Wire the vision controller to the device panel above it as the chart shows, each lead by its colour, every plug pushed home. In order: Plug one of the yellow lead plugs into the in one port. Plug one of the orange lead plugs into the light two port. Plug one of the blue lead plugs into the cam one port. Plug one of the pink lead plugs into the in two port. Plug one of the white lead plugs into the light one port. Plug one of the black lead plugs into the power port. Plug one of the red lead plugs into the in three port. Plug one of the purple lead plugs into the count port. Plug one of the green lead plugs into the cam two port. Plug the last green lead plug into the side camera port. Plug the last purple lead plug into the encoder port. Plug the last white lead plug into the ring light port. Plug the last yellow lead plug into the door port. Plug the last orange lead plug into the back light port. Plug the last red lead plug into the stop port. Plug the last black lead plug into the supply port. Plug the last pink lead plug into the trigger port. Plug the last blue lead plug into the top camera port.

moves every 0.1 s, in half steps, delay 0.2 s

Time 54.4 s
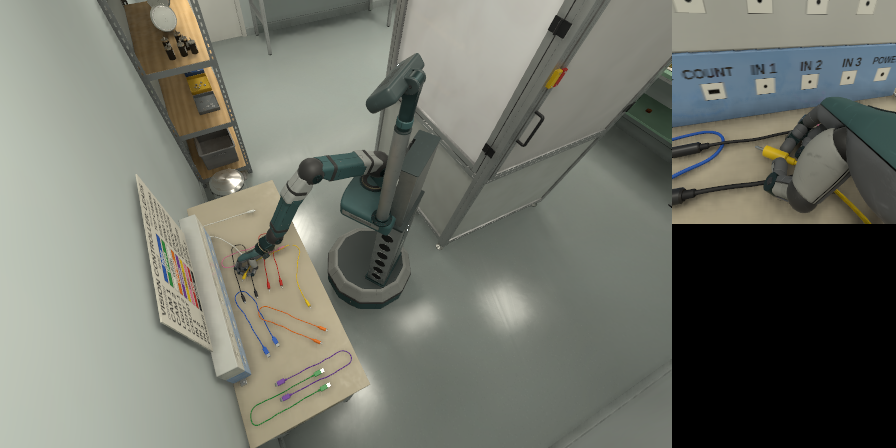C558 R402822386486575436401495515002t519533605i518557608m506544571e480713444

R500500500t499506498i501493497m500500497
R500494500t500509496i502490495m500500497
R500484500t500510495m500500497
R500472500t501510495i502489494m500500497
R500462500499502498500m500501498
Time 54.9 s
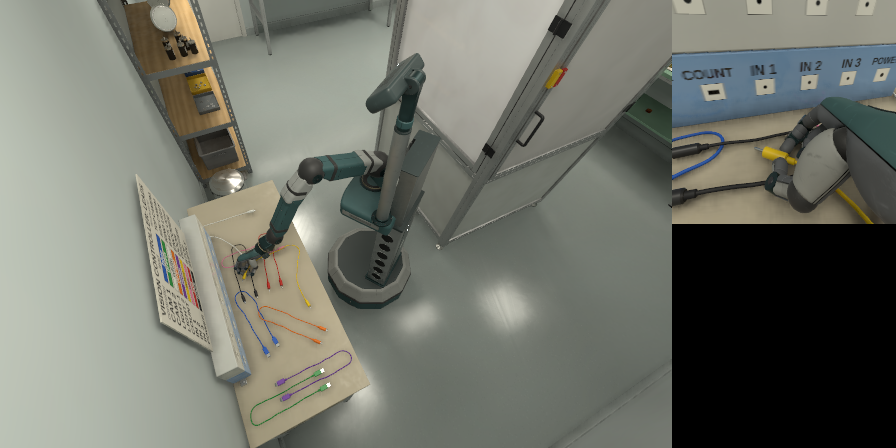C558 R402821386486575436401495516001t518534606i519557608m507544566e480712444

R500450500496504495500m500501498
R500444500494508490500
R499440498492510486500
R499440498489512483500
R499448498487516479500
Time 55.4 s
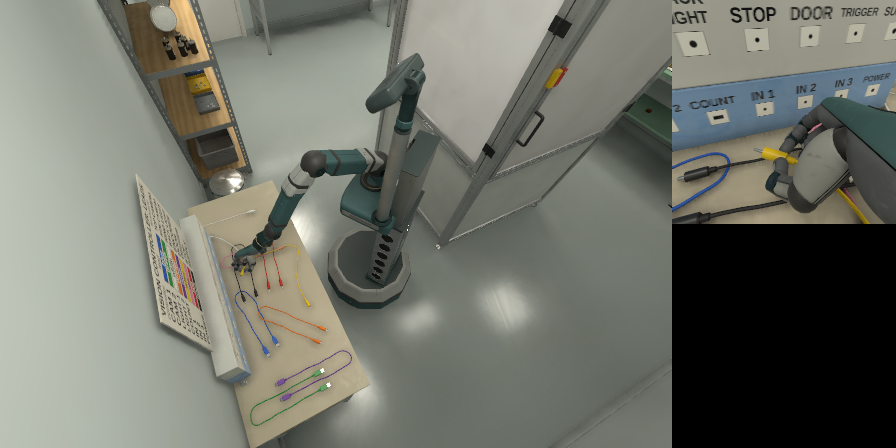C558 R402809386487574434402501520002t518534606i518556609m507545563e485702446

R498456501487518477500
R498468501487520477500
R498480501487520477500
R499490498487522477500
R499498498489522477500
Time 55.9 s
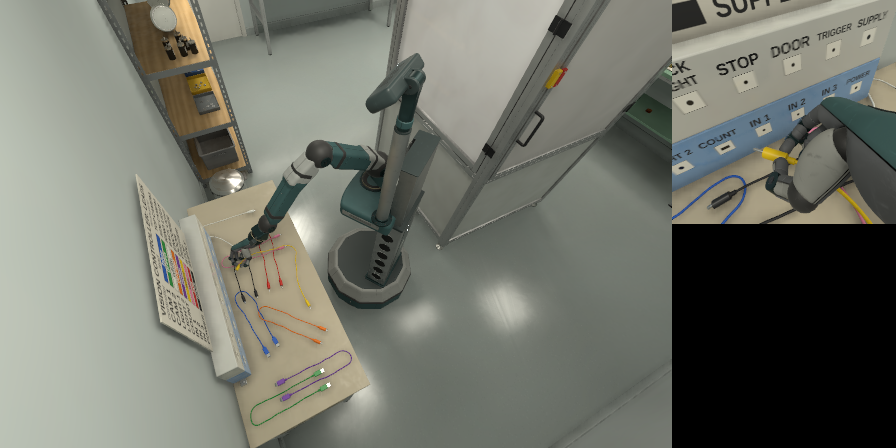C558 R401797386489567427409523534002t518534606i518557609m507545563e489696449

R498500501489522477500
R498500501489522478500
R500500500489522478500
R500502500491524478500
R500506500491524478500
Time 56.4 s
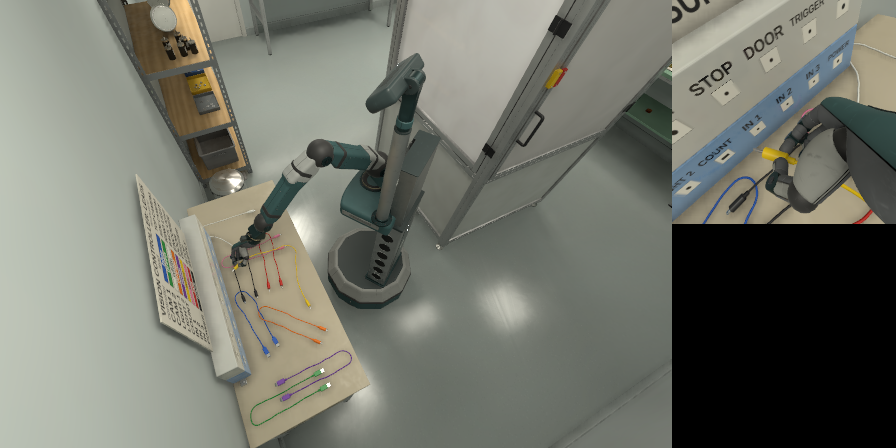C558 R401796385487561422425545548002t518534606i518557609m507545563e489696448

R500510500492524480500
R500518500492524480500
R499526498492526480500
R495532498493524483500
R492536497494520485500
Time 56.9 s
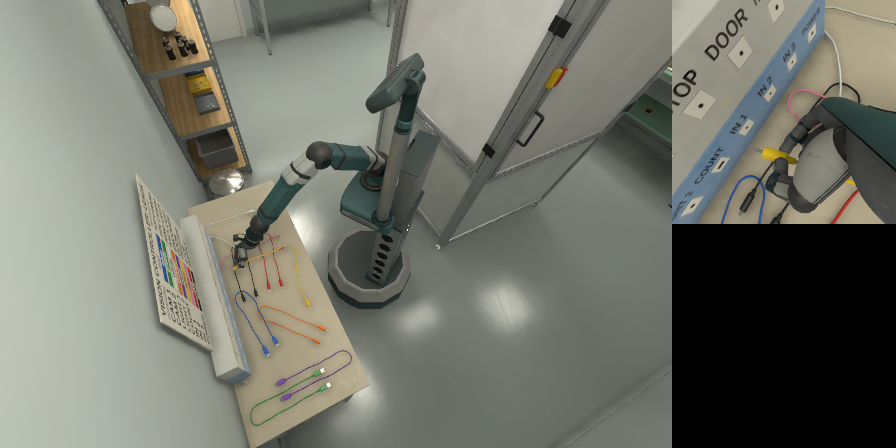C558 R401799385481558421448563558002t518534606i518557609m507545563e487699447

R486536493496516489500
R483532490496512491500
R481526490500508494500
R480518493499506496500
R483512494
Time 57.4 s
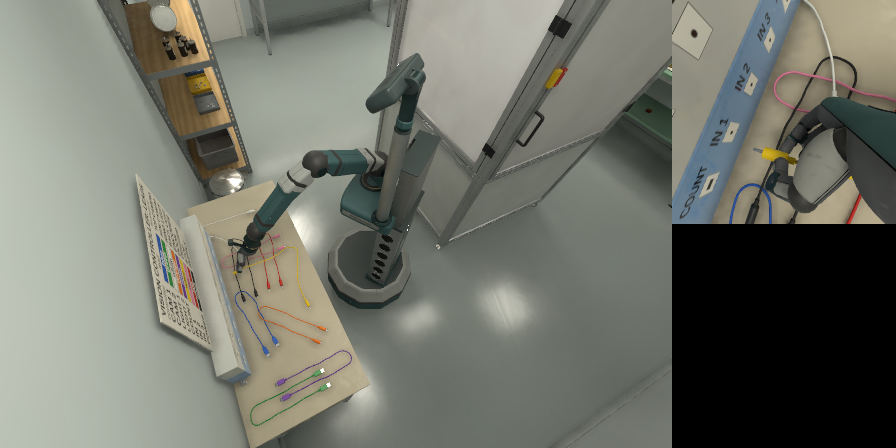C558 R397809383476557422465570562002t518534606i518557609m507545563e483708444

R485506495
R490502497
R497500499
hold
hold
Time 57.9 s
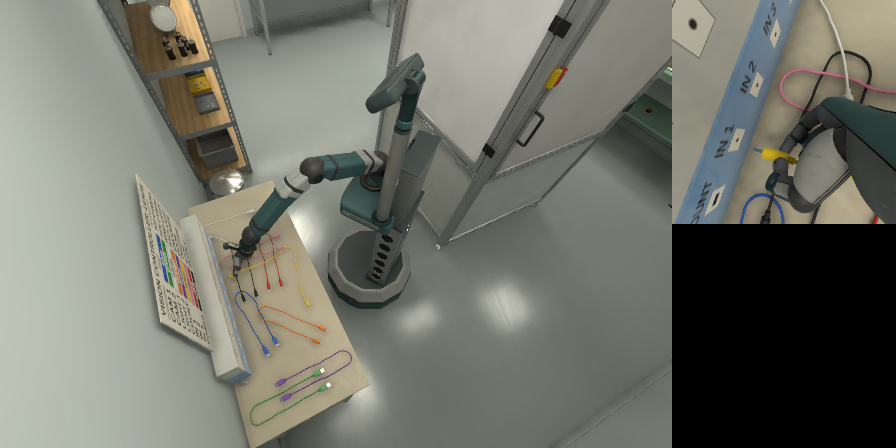C558 R394811381475557422467571562002t518534606i518557609m507545563e481712443

R495500498496504501500t501512494i503487492
R490498496491510506500t502518490i504482487m500500501
R487498494488512507500t502520489i504481486
R487500494490512506500t503520488i505480486
R492500497493506503500m500500499
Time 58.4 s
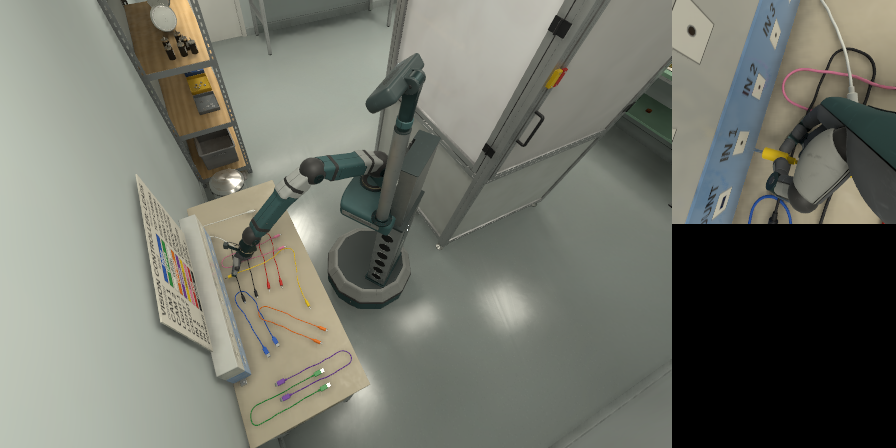C558 R392811380469552420468573560001t517535606i519557609m507545563e481712442

Rt504520488
hold
R501500502500500500500
hold
R497500499497506497500
R493500499494512496500
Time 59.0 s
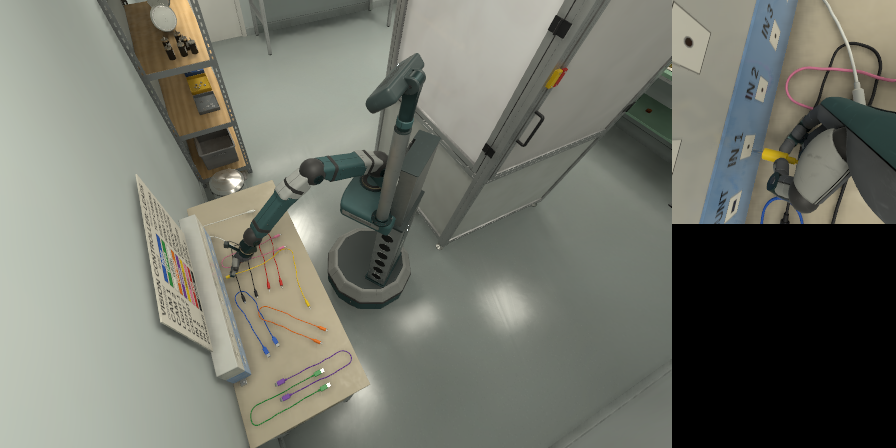C558 R391811380466549420469575559001t517535606i518556609m507545562e481713442

R490500497495508498500
R490500497
R492500497
R492500497
hold
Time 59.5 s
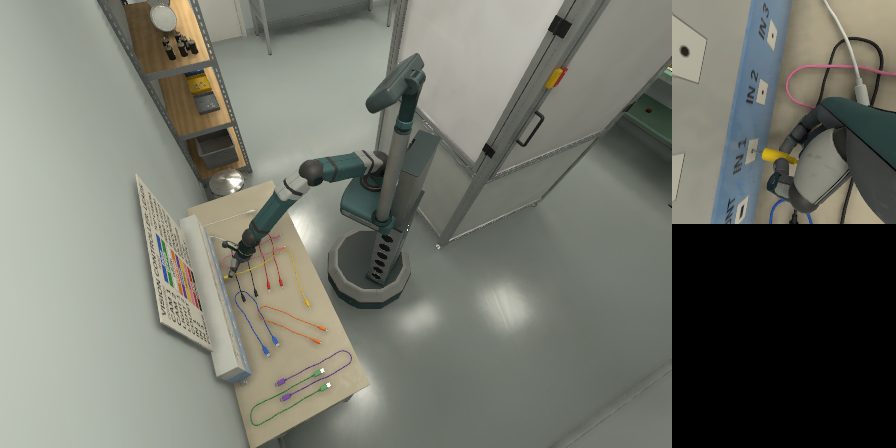C558 R388811379462547420474577558001t517535606i518556609m507545562e480715442

hold
hold
R495496498
R490496496
R487496494
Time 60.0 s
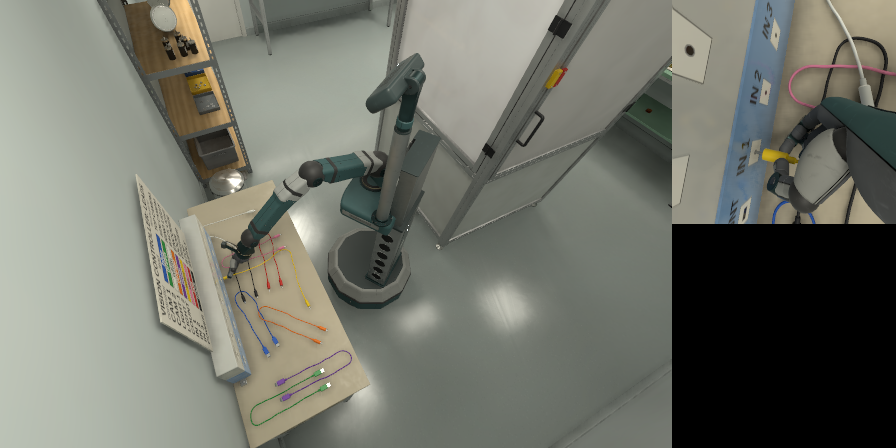C558 R388811379462547420474577558001t516535606i518556609m507545562e480715442

R484498493
R484498491
R483498490
R484498491
hold
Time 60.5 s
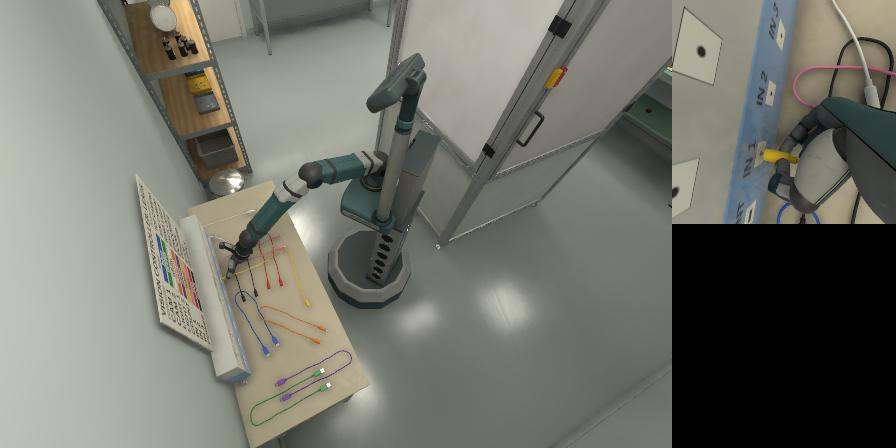C558 R386811378462548420474577558001t515535606i518556609m507545562e479718441

hold
R486498491
R483498490
hold
hold
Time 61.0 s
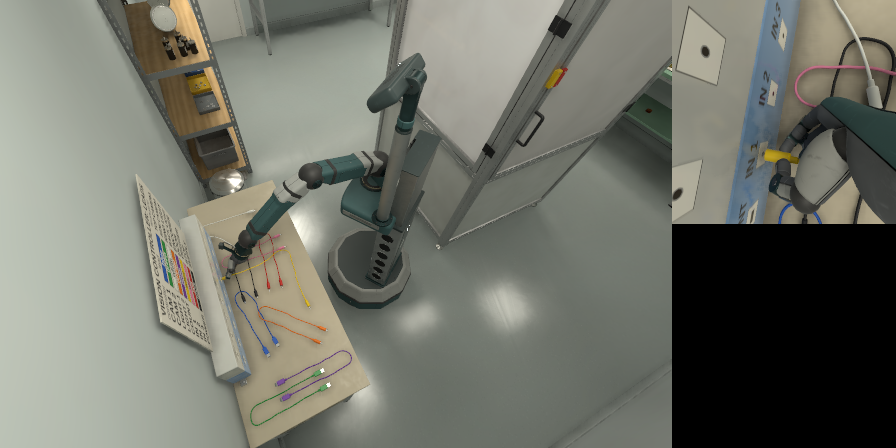C558 R385811378462547420474577558001t515535605i518557609m507545562e479719441

hold
hold
R497500499500500500500
R503500503
hold
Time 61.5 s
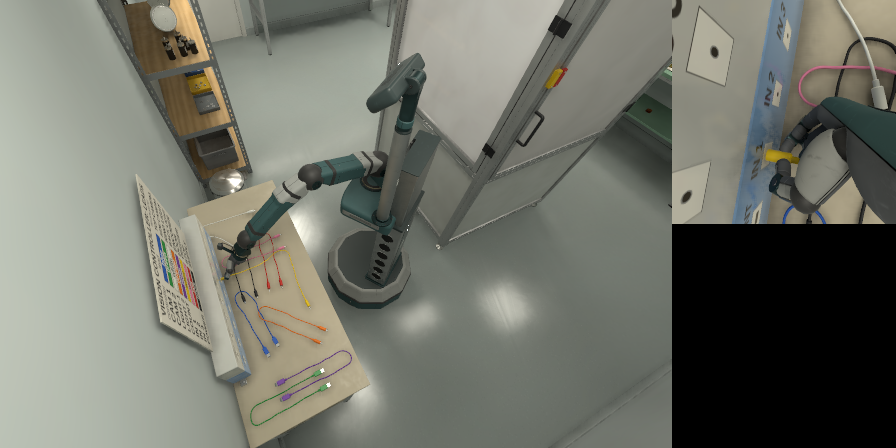C558 R385811377462547420474577558001t515535606i518556609m507545562e479719441

hold
hold
R501500504t502511494i502489493
R502498506t499500500i500499500
R506488515500502500500t500498500i500502500
R510476524t500496500i500504500
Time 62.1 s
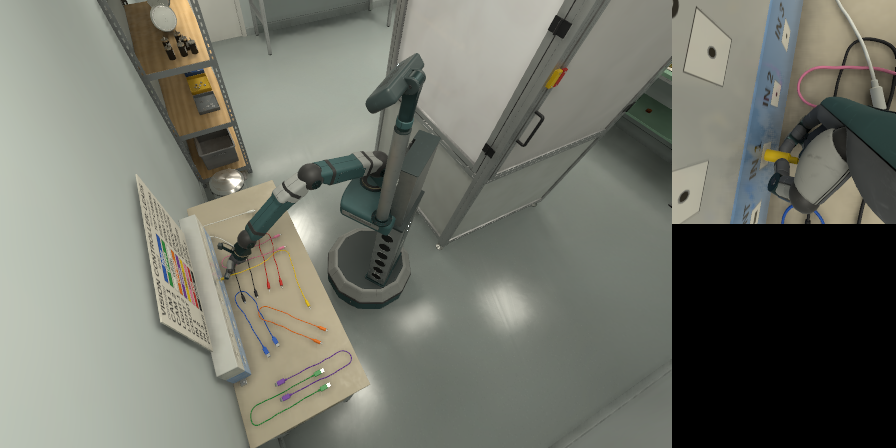C558 R385811378462547420474577558001t516534606i518556609m507545562e479718442

R510470526500502500500t500490500i499513499m500499503
R509474522500502500500t501492500m500498507
R505484513i499508499m500499509
R502494506
Rm500500505
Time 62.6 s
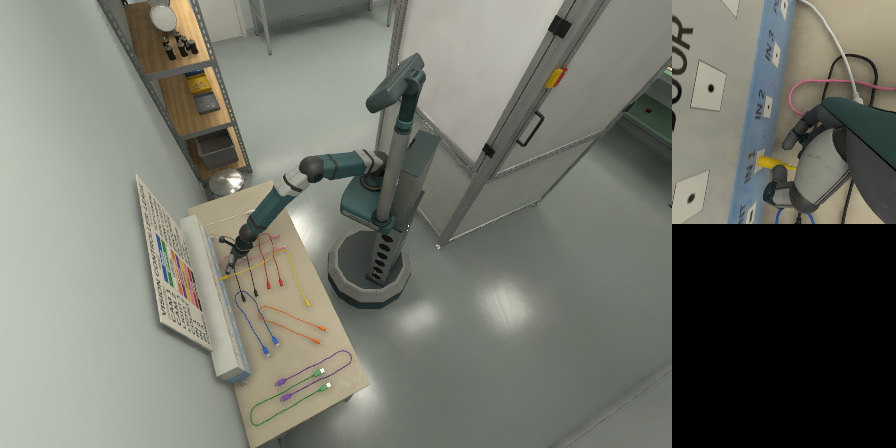C558 R387805383461547421475577559016t516525606i517569609m507543567e481710445

hold
R502496499
R513478501503492503500
R527458504506482510500
R547440505512470519500
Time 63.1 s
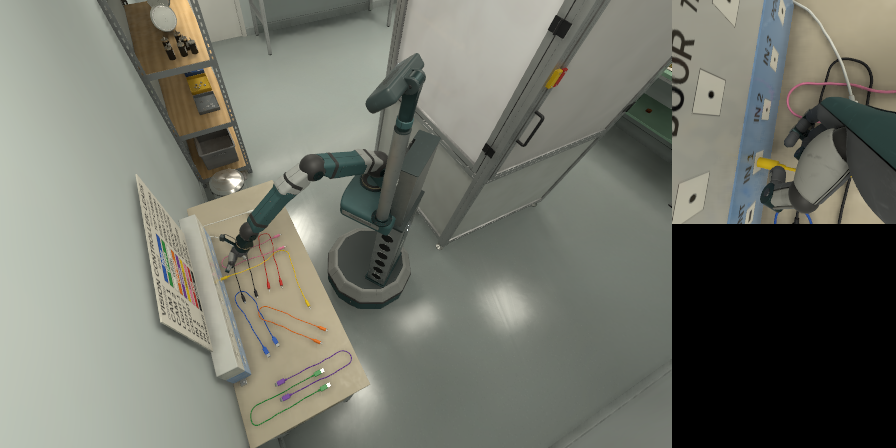C558 R387804383461547421474577559017t517525606i517570608m507543574e482708445

R561434506516460524500
R561446506516462524500
R549466504514468520500
R528484500509482512500
hold
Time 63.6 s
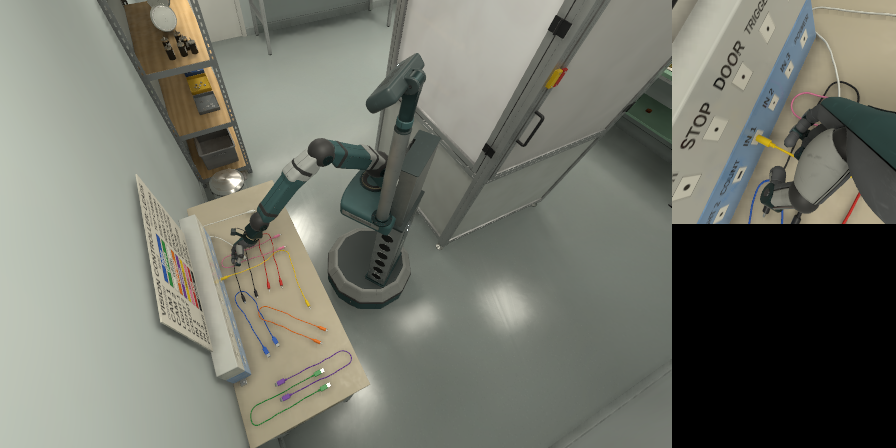C558 R401790385476551418444562555017t517525606i517570608m507543574e492691450

hold
R501500497500500500500
hold
B502500505
B506500514
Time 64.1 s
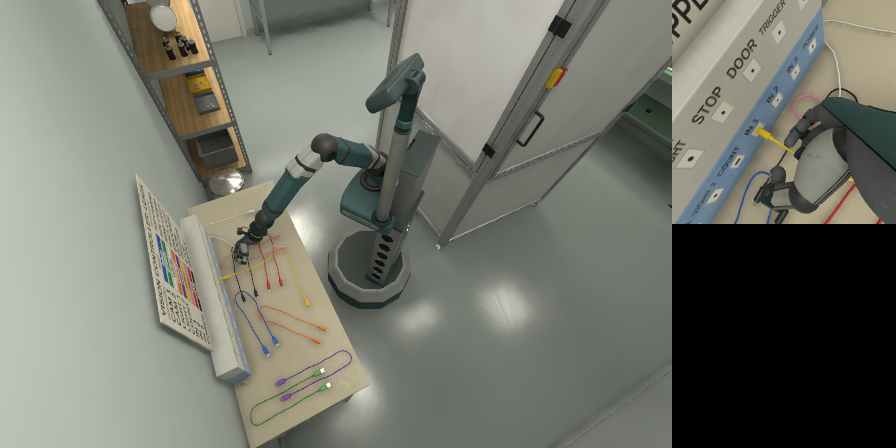C558 R404789385479553418439559553017t517525606i517570608m507543574e493690450

B512500524
R500500500 B516500534
B520501543
B524501551
R501500497 B528501557
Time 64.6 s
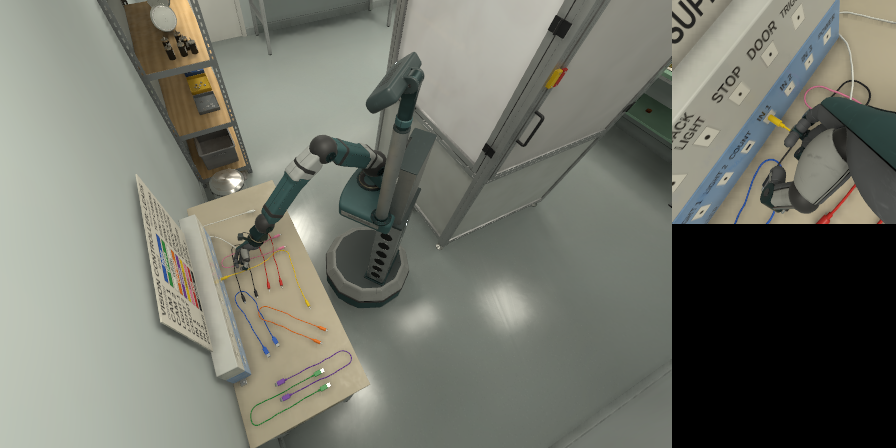C558 R407789375486553416435559548017t517525606i517570608m507543574e490690446

B531502564
B534502571
B535502574
R500500500 B537503578
B538503581
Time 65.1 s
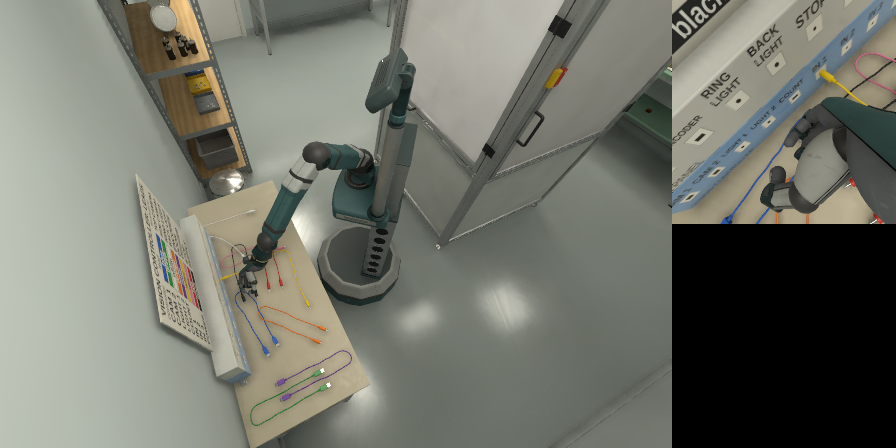C558 R421789347506553415425559531017t517525606i517570608m507543574e484690436

B538503580
B537503579
B536503577
B535503574
B533502569
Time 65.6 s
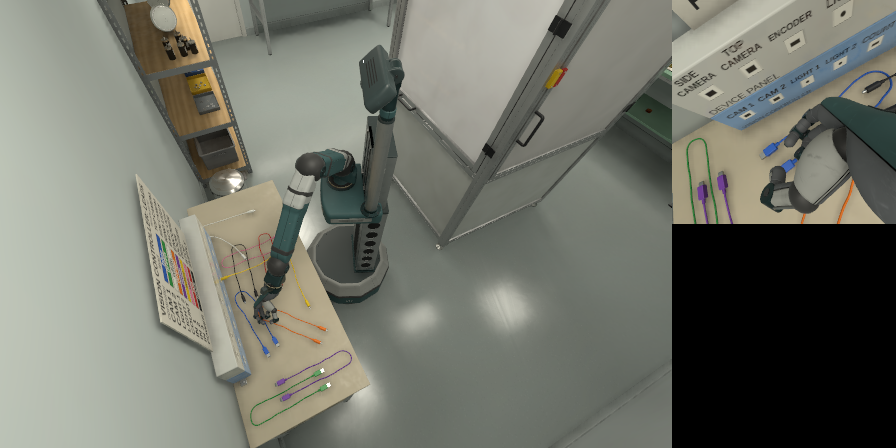C558 R447789319531552421419559507017t517525606i517570608m507543574e481690423

B530502563
B526502557
B523502550
B519501540
R498500501 B515501531
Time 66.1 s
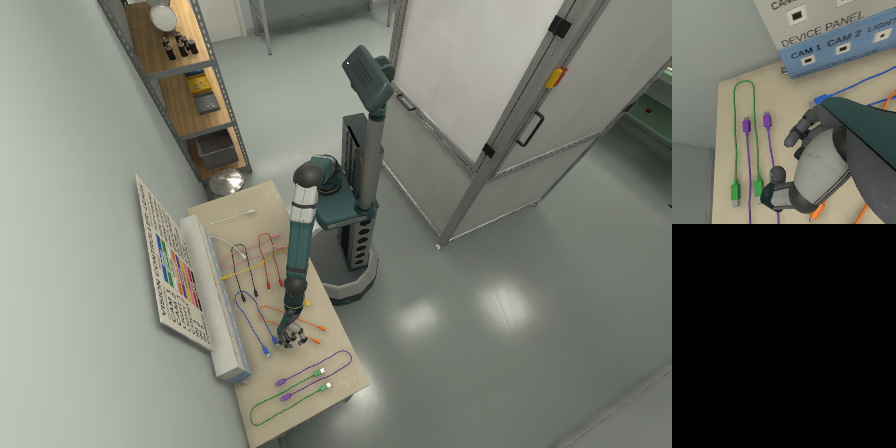C558 R474789303549553431420559488017t517525606i517570608m507543574e481690412

R498498501 B510501522
B505501513
R498498501
hold
hold
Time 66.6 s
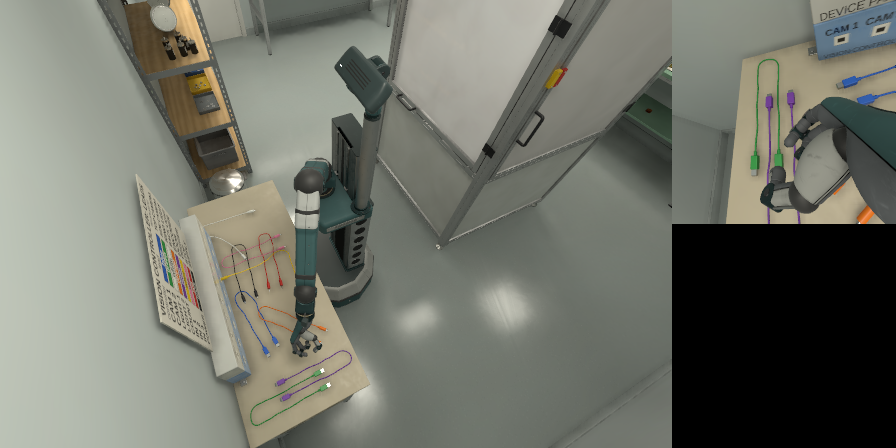C558 R482789299555553435421559481017t517525606i517570608m507543574e481690409

hold
hold
hold
hold
hold
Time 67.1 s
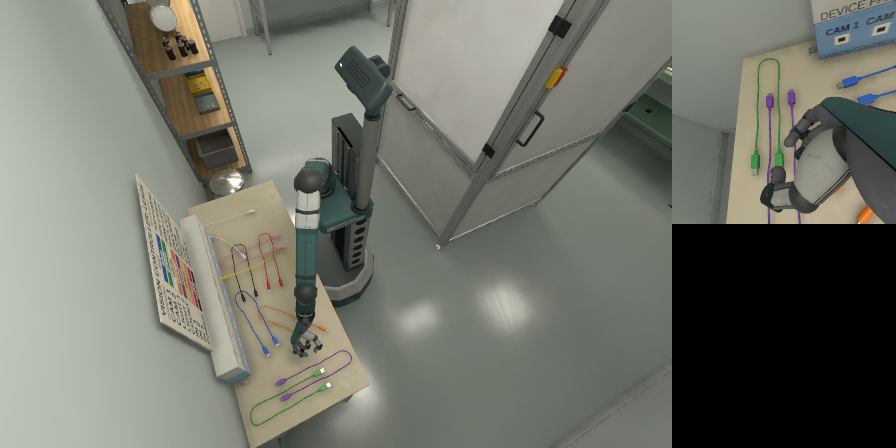C558 R483788299555553435421559481017t517525606i517570608m507543574e482690409

R497504514497490508500 B500500500
R494512528493480520500
R491522542490470530500
R490534549487464537500
R491546553485460545500
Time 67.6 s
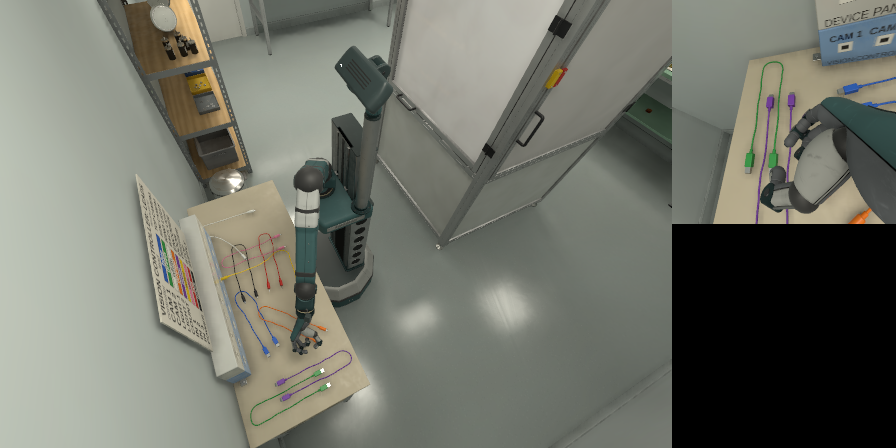C558 R482791304556557440418547468017t517525606i517570608m507543574e481689411

R492556555487458548500
R495564552488462546500
R496564545490470539500
R496556534492480529500
R497542525495488519500
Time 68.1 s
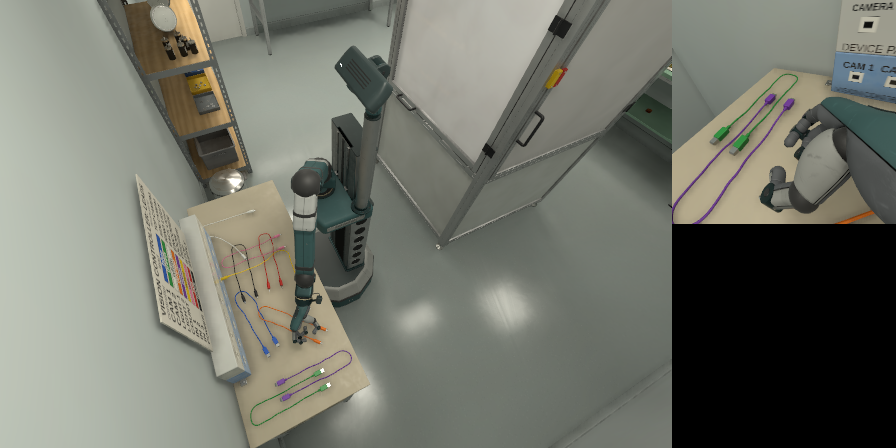C558 R479807318548572451423508436017t517525606i517570608m507543574e479692408

R499524513497494510500
hold
hold
hold
R509508490498498501500t500502500i500498499
R520516479497494503500t501506498i501493497m500501498
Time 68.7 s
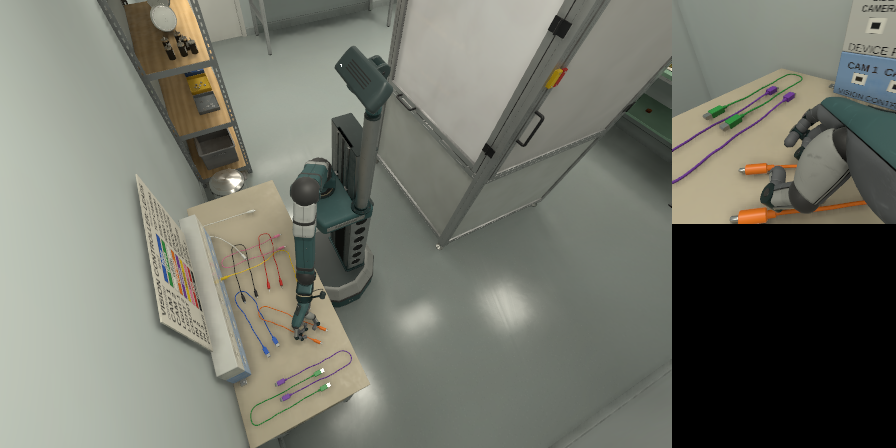C558 R479813322545575452427500431017t517525606i517570608m507543574e478695405

R524522473497492503500t500502499i500497499m500501500
R523524476495492504500t501507498i501494498m500500498
R516526485t500499501i500500501m500500501
R506526493t501503499i501495499m500500499
R500522500500500500500t500497502i499503502m500500502
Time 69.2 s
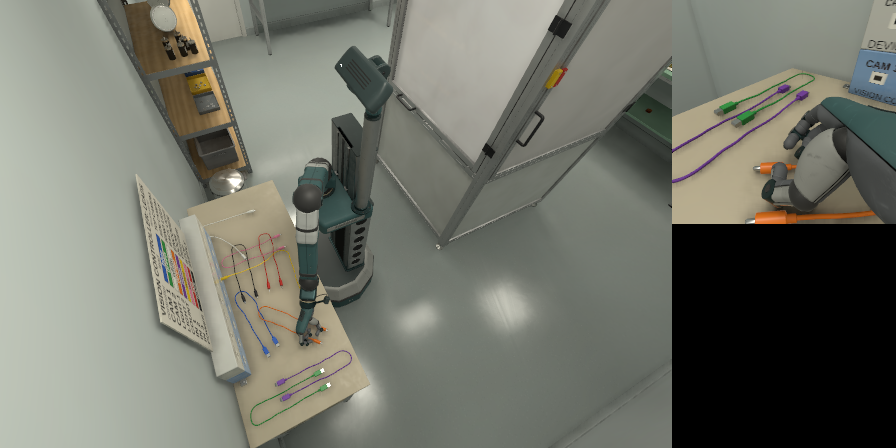C558 R484818316545575452431496428008t517530605i518564606m507544572e480702400

R498516501t500498501
R498508501
Ri500501500
hold
Rt499499501m499500500
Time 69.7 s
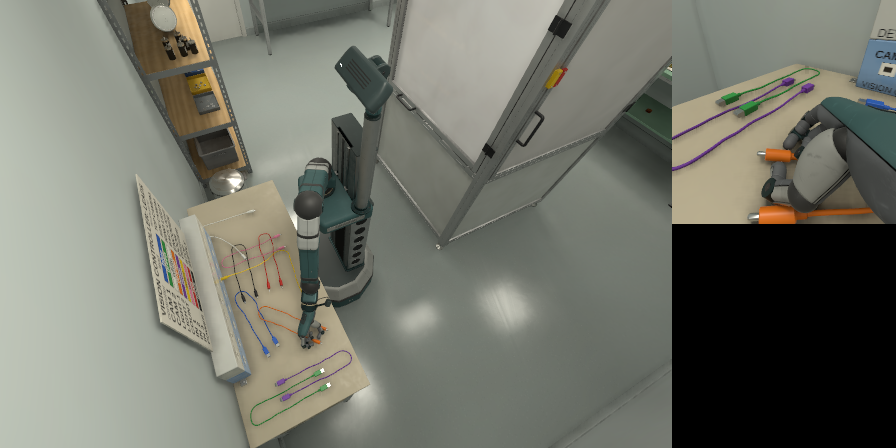C558 R484822316545575452431495428011t518529606i517566608m507543574e480705399

Rt499504501i500495500
hold
Ri501495500
Rt500502500i501495500
R500502500t500502500i501495500
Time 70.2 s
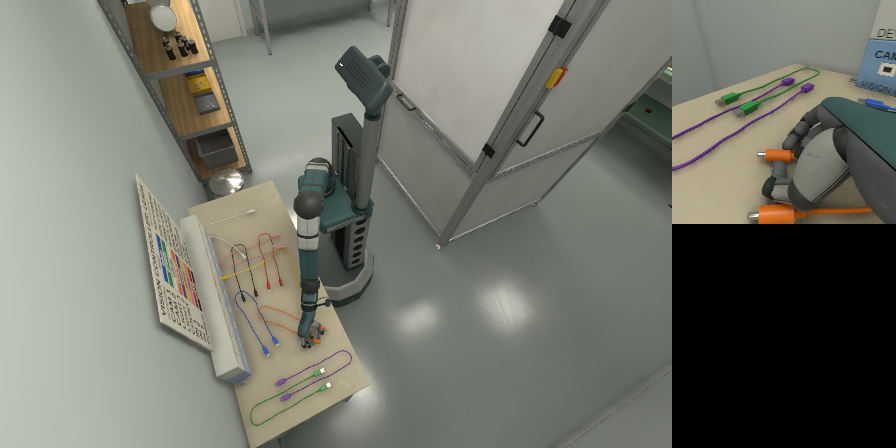C558 R484822316545575452431495428006t518532607i518562608m506543574e480705399

Ri499500500
Rt499501499i500497499
Rt500503498i501494497m501500497
Rt500504498i501493497
Rm500500497
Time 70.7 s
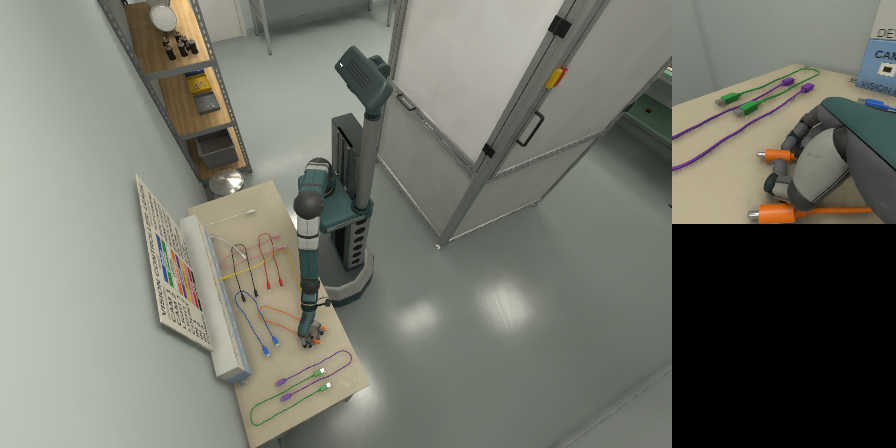C558 R484822316545575452431495428004t518533606i518560608m506543573e480705399

Rm500500497
Rt499502499i500498499m500500497
Rm500500497
R500498500i500497499m500501498
R500488500t500504498i501496498m500501498
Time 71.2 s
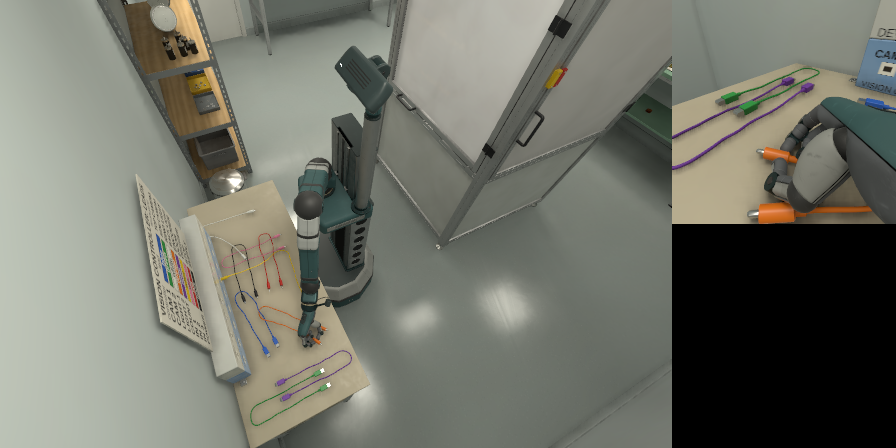C558 R484822316545575452431495428002t518534606i518557607m506543568e480705399

R500478500m500501498
R500472500i501495498m500500497
R500472500m500501498
R500482500
hold
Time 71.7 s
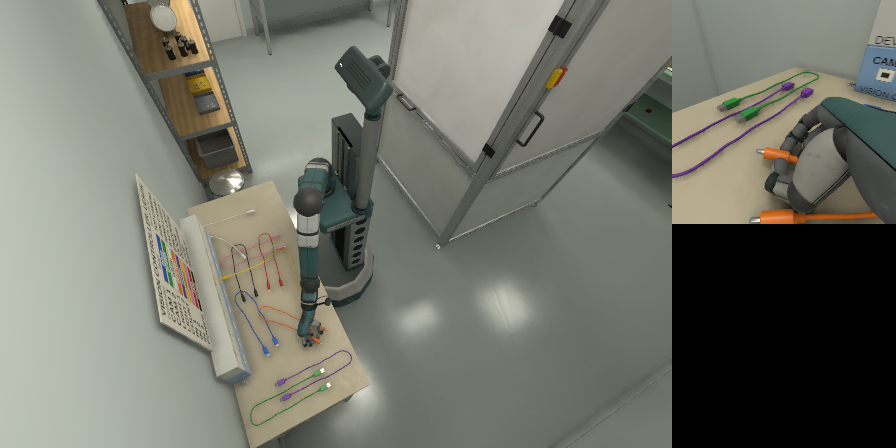C558 R484817316545575452431495428002t518534606i519557607m506544564e480701401

hold
hold
R500492500
R500482500
R498470501
R496462501497502499500
